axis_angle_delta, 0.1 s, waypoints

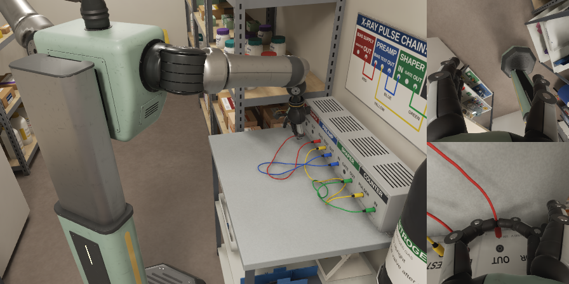R 660 -380 40, 9 -6 -99, 80 60 4, 1, tips 0 -12 129, 23 88 140, 0 7 131, -23 88 140. L 373 357 327, 0 0 -100, 0 -100 0, 126, tips 0 76 145, 23 -74 147, 0 -74 147, -23 -74 147. Camera -592 -688 819, 73 42 -54, 47 -88 -4

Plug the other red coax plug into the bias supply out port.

right position: 0.4 -0.8 0.7; rotation: 0.35 0.57 0.74 0.7; gripper: 0.0; thumb: 0.0 0.5 -0.2; index: 0.0 -0.1 0.0; middle: 0.0 -0.6 -0.3; ring: 0.0 -0.1 0.0
left position: 0.1 -0.1 0.0; rotation: -0.06 -0.01 1.00 0.9
